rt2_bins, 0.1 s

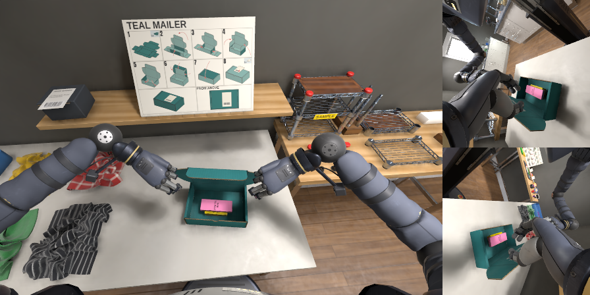R 382 -123 230, 29 32 -90, -60 79 9, 25, tips 16 29 123, 23 69 124, 6 70 124, -9 40 61, -21 40 55. L 399 160 230, 25 -35 -90, 70 71 -8, 26, tips 16 -29 123, 23 -70 124, 6 -71 124, -9 -40 61, -21 -40 55. Base. Head 0 50. Camera 125 0 737, 64 0 -77, 0 -100 0

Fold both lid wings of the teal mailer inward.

0 142 124 129 132 121 132 165 128 124 129 128 130 128 128 129 129 128 128 130 128 128 129 142 130 129 123 121 124 168 128 128 128 128 128 128 128 128 128 128 128 128 128 128 128 128 128 128 128 128
